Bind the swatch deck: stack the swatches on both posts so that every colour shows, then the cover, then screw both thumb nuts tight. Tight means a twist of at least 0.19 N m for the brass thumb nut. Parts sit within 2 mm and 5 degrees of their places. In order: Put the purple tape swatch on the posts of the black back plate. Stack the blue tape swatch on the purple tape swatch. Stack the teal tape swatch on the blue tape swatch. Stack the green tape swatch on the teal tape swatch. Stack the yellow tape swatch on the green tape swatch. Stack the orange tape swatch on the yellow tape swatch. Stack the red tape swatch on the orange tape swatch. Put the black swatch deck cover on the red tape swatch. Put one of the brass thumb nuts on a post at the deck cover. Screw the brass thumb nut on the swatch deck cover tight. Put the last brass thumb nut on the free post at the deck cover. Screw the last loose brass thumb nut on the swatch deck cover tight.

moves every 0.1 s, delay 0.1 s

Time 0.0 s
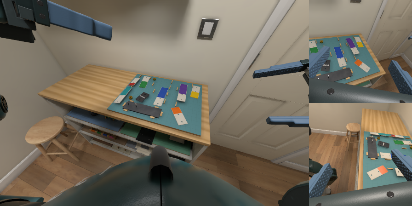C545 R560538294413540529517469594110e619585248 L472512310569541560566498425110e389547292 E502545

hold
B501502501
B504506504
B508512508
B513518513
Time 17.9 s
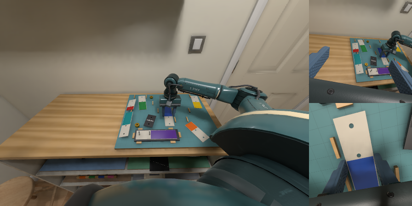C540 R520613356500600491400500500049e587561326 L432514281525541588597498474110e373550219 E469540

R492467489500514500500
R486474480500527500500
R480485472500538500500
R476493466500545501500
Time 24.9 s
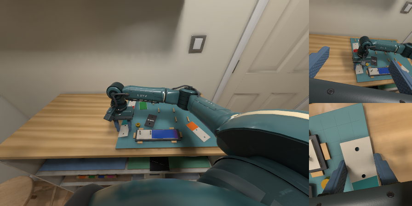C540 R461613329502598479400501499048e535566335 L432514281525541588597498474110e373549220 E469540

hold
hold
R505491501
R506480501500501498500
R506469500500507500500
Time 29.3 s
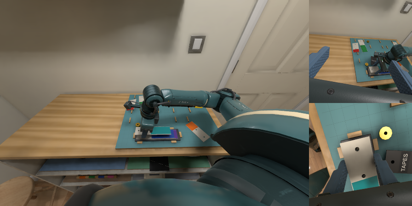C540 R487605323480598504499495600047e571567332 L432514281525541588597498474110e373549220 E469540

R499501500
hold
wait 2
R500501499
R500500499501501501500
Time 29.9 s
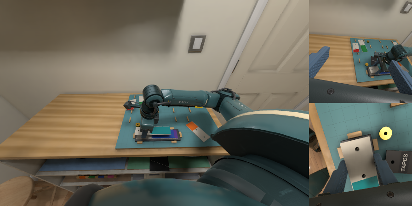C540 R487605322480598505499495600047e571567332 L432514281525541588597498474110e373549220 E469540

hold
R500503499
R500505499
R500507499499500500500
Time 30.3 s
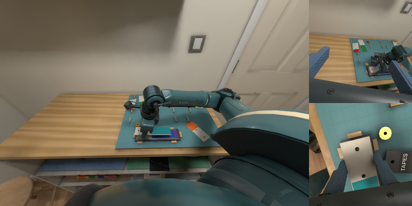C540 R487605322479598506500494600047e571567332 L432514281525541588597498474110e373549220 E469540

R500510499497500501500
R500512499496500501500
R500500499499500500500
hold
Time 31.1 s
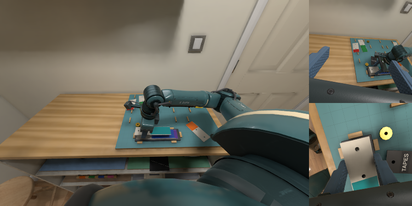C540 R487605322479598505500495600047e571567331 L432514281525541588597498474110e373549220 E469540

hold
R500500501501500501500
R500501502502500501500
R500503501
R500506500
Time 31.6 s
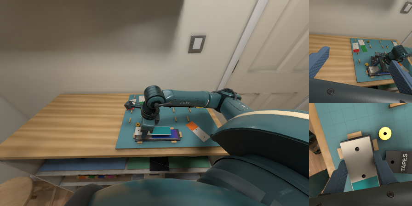C540 R487605322478597507500493600047e572567331 L432514281525541588597498474110e373549220 E469540

R500508500498500500500
R500510500496500501500
R500500500499500500500
hold
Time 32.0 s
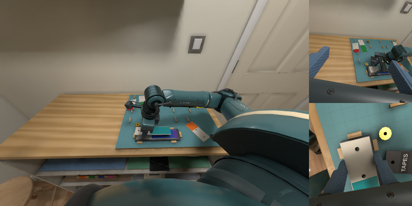C540 R487605323477597505500495600047e572567332 L432514281525541588597498474110e373549220 E469540

hold
hold
hold
hold
R500500499499500501500
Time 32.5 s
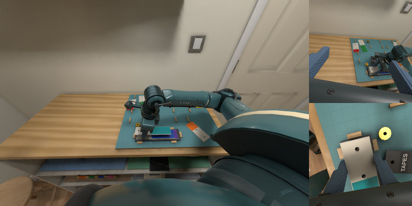C540 R487605322478597506500494600047e572567331 L432514281525541588597498474110e373549220 E469540

hold
R500500500500499501500
R500503500501499501500
R500505500
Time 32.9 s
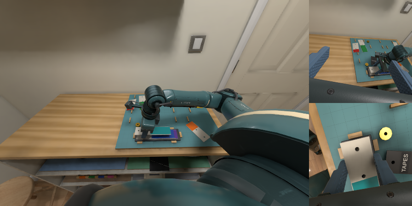C540 R487605322477597505500494600047e572567331 L432514281525541588597498474110e373549220 E469540

R500508500499500500500
R500510500497500500500
R500500500500500500500
R500500500500500500500
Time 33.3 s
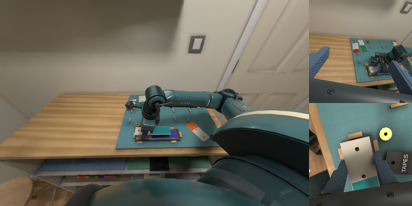C540 R487605323476597505500495600047e573567331 L432514281525541588597498474110e373549220 E469540

R500501500
hold
hold
hold
R502499499499501499500
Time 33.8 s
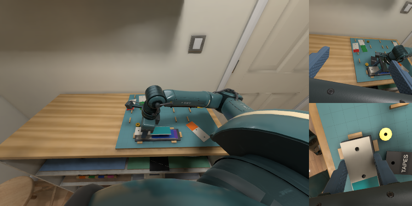C540 R487605322476597505500494600047e573567331 L432514281525541588597498474110e373549220 E469540

R503498500500501499500
R503498500
R503499501501500500500
hold
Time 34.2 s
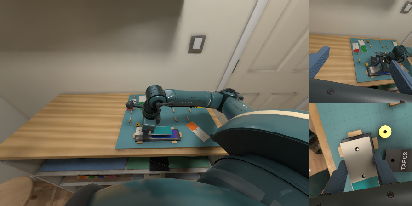C540 R488604322477597505500494600047e573567331 L432514281525541588597498474110e373549220 E469540

hold
hold
R500501500501500500500
R499503500502499501500
R499505500501499502500
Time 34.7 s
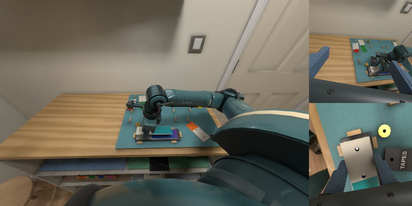C540 R489604322477597506500494600047e574567331 L432514281525541588597498474110e373549220 E469540

R500506500499500501500
R500506500497500501500
R500506500497500500500
R500506500497500500500
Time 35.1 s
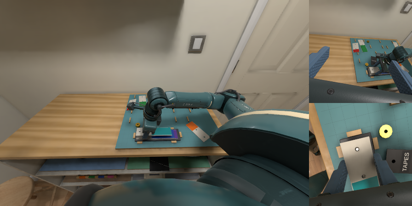C540 R488606322475597505500495600047e575567330 L432514281525541588597498474110e373549220 E469540

R500506499497500500500
R500505500497500500500
hold
hold
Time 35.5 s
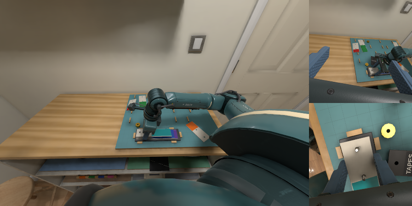C540 R488609322475597501500499600047e575568329 L432514281525541588597498474110e373549220 E469540

hold
R500500500500500500514
R500500500500500500510
hold
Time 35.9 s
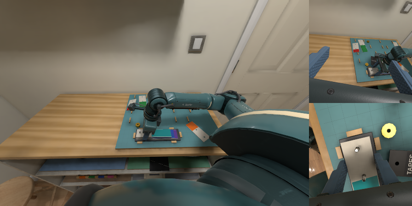C540 R488609322475597501500499600054e576568329 L432514281525541588597498474110e373549220 E469540

hold
R500495500
R500485500
R499477504500502500500
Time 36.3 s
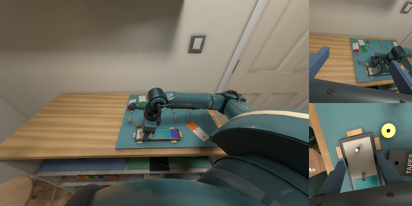C540 R488608322475597501500499600057e575568329 L432514281525541588597498474110e373549220 E469540

R498475511500506500500
R497481523500513501500
R495491537500521502500
R493499547501527502500
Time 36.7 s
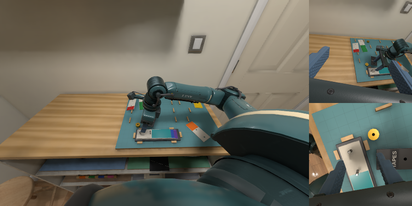C540 R487599329474597504513499599057e574565331 L432514281525541588597498474110e373549220 E469540

R492501552501529503500
R492500553501530503500
R493500554502531503500
R492500554503531502500
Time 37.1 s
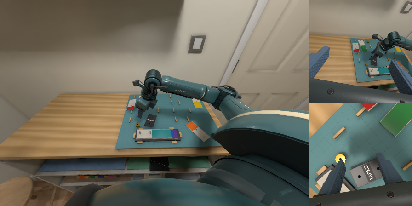C540 R484599350475596515552500585057e571565332 L432514281525541588597498474110e373549220 E469540

R492500554503531502500
R492500554503530502500
R493500554503531502500
R493503553503530501500
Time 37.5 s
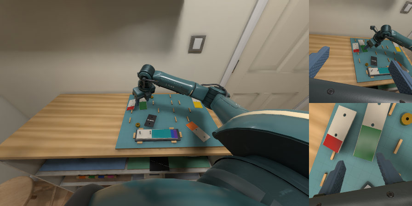C540 R481599372482594527584500555057e562565335 L432514281525541588597498474110e373549220 E469540

R492509551504529501500
R493513543504524501500
R495515530503517501500
R498512517502510500500
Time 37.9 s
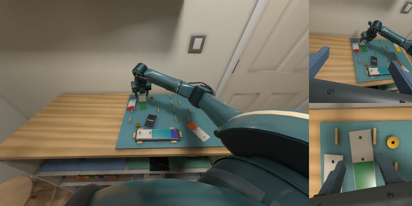C540 R478602391493593535598500520057e548565336 L432514281525541588597498474110e373549220 E469540

R499506507
R499501502501501500500
hold
R500500500
R500506499
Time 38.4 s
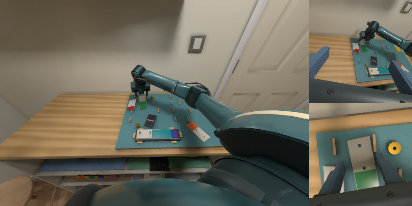C540 R478605394495593537599500514057e544565336 L432514281525541588597498474110e373549220 E469540

R501515498
R501521497500501500500
R501519498
R500512500
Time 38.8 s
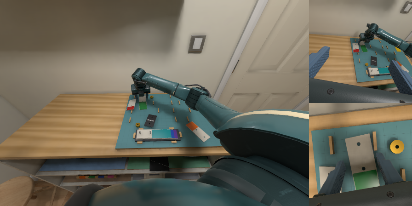C540 R478610394495593537599500513057e545567336 L432514281525541588597498474110e373549220 E469540

hold
hold
hold
R500502500500500500478
hold
